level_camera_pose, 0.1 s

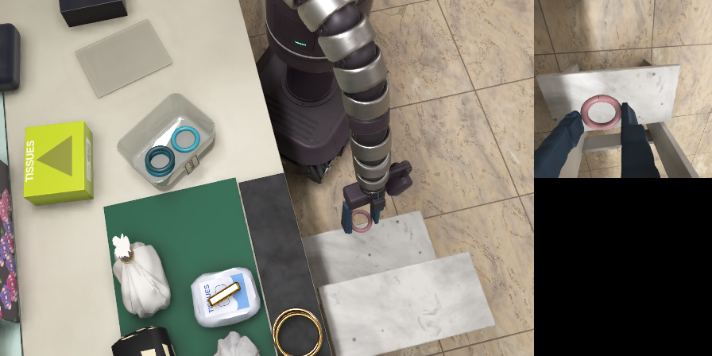R 273 1465 421, 15 97 -18, 94 -8 34, 66. Camera 1876, -1 94 35, 100 1 0
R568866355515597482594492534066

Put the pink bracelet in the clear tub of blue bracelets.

R567863356516597483593491535050
